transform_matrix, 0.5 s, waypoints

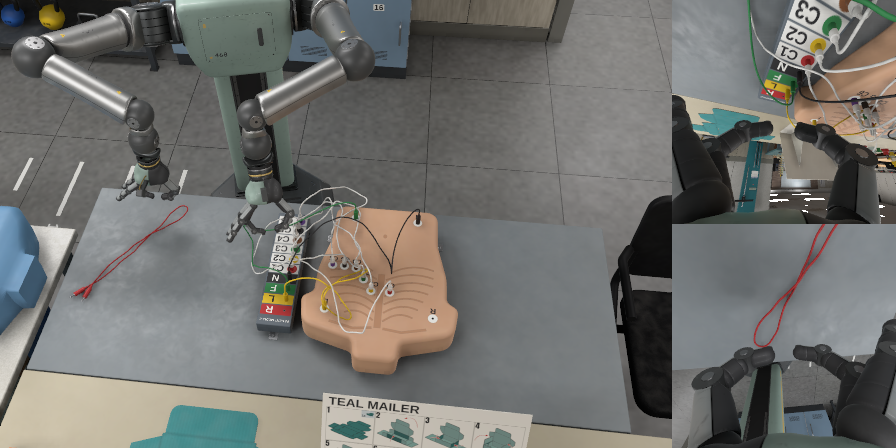R 433 -281 98, 2 -7 -100, -23 -97 6, 18, tips 0 -19 129, 23 103 129, 0 17 131, -23 101 131. L 664 27 184, 56 3 -83, -6 100 0, 22, tips 0 20 129, 23 -103 129, 0 -19 131, -23 -103 129. Base. Camera 1675 83 1571, -59 7 -81, 14 99 -2
right matrix: 0.974 -0.226 0.020 0.433 -0.224 -0.972 -0.071 -0.281 0.036 0.065 -0.997 0.098; gripper: 0.018; thumb: 0.000 -0.019 0.129; index: 0.023 0.103 0.129; middle: 0.000 0.017 0.131; ring: -0.023 0.101 0.131
left matrix: -0.825 -0.061 0.562 0.664 -0.053 0.998 0.032 0.027 -0.563 -0.004 -0.827 0.184; gripper: 0.022; thumb: 0.000 0.020 0.129; index: 0.023 -0.103 0.129; middle: 0.000 -0.019 0.131; ring: -0.023 -0.103 0.129
base: 0.000 0.000 0.000

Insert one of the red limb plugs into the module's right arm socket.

right matrix: 0.839 -0.544 0.008 0.434 -0.542 -0.837 -0.072 -0.281 0.046 0.056 -0.997 0.004; middle: 0.000 0.018 0.131; ring: -0.023 0.103 0.129
left matrix: -0.825 -0.061 0.562 0.664 -0.053 0.998 0.031 0.027 -0.562 -0.005 -0.827 0.183; thumb: 0.000 0.021 0.129; index: 0.023 -0.102 0.129
